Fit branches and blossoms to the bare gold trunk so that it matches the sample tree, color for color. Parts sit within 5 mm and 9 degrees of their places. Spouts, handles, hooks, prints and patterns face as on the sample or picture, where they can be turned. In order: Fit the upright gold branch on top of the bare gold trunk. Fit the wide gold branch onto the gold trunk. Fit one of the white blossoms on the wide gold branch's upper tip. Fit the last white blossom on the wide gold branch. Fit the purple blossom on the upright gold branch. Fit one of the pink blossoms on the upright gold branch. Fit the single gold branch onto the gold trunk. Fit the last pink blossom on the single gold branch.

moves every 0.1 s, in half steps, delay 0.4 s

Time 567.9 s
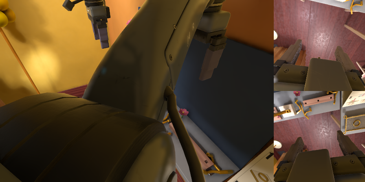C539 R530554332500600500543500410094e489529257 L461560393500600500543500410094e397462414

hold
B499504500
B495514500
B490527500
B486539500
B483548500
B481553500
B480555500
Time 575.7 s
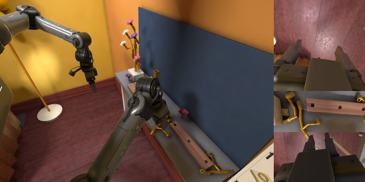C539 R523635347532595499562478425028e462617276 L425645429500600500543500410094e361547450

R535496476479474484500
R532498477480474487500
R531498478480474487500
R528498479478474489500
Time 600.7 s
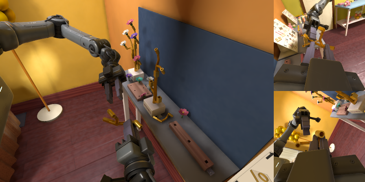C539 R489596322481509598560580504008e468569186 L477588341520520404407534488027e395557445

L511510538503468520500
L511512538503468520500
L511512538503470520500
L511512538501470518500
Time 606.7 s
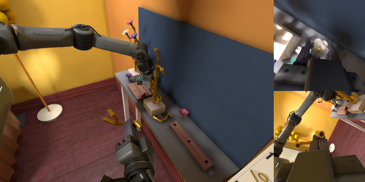C539 R489596322481509598560580504008e469568186 L517650456521583551573521435048e434562418

L500500500500500500497
hold
L500500500500500500497
L500500500500500500497
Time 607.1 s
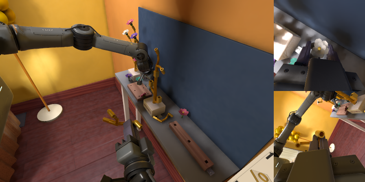C539 R489596322481509598560580504008e469568186 L517650456521583551573521435044e434562418

L500498500500500500497
L500486497500500500497
L499468492500500500497e497476510
L497448478498504499497e486462525
L497434460497512500497e478454533
L500430453496522499497e470456537
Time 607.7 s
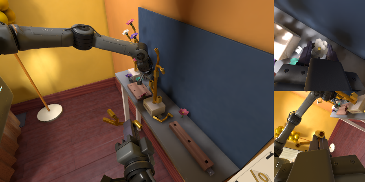C539 R489596322481509598560580504008e469568186 L517649456521583551573521435040e434561419

R502500501 L507434450494530498497e467454538
R506500515500502497500 L509444452494534498497
R512500534498502493500 L511450456495536496497
R517496560494506485500 L509454462495536494500
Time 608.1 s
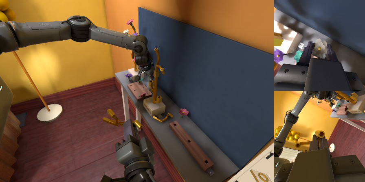C539 R489596322481509598560580504008e469568186 L516637449525584548568520430038e431554423

R520494580490508477500 L508456466496536492497
R518492589487510470500 L503460470498534489500
R518492589486512469500 L500462470501532486497
R515492586486514469500 L494464475506530482500
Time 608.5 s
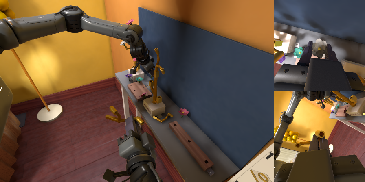C539 R492597327483511598563578502008e470572189 L518625439539585536548515414037e424546431

R515490584486514469500 L492464481510528480500
R514490581486516469500 L485466486514524478497
R514488581484516468500e541510596 L482468491517522478500e435498526
R513488580484516471500e539504602 L472474497520520477500e433500522
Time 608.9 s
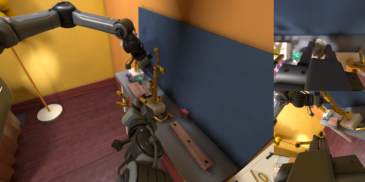C539 R496595347495524597578562489008e479584204 L518616432554580524526512404037e414543438

R516488579484518471500e532502604 L469476502524518478500
R513490580484520471500e524500608 L464478505526518482497
R513486580486520472500e517494610 L457478510526518485500
R514488578486522475500e511490608 L446480515528518489500
